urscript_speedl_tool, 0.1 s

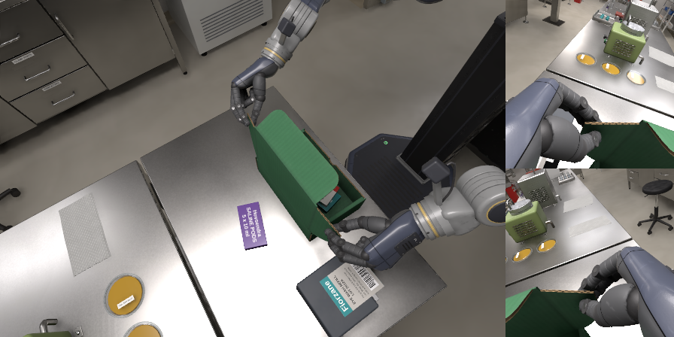R -64 542 398, -1 61 -79, -100 -1 1, 0, tips 13 42 124, 23 53 125, 5 56 126, -10 42 56, -22 42 51. L 92 542 135, -70 61 37, 47 0 88, 0, tips 15 -41 123, 24 -52 125, 9 -55 125, -10 -43 56, -22 -42 51. Base. Camera 1617, -10 89 45, 99 11 0

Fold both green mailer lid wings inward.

speedl(in_tool([-0.004, -0.051, 0.003, -0.55, 0.10, 0.38]), a=5) # right
rq_move(255) # right
set_thumb([0.000, 0.000, 0.000]) # right
set_index([0.000, 0.000, 0.000]) # right
set_middle([0.000, 0.000, 0.000]) # right
set_ring([0.000, 0.000, 0.000]) # right
set_little([0.000, 0.000, 0.000]) # right
speedl(in_tool([-0.002, 0.049, -0.001, 0.52, 0.12, -0.41]), a=5) # left
rq_move(255) # left
set_thumb([0.000, 0.000, 0.000]) # left
set_index([-0.002, -0.015, 0.010]) # left
set_middle([-0.001, 0.013, 0.001]) # left
set_ring([0.000, 0.000, 0.000]) # left
set_little([0.000, 0.000, 0.000]) # left
set_base([0.000, 0.000, 0.00])
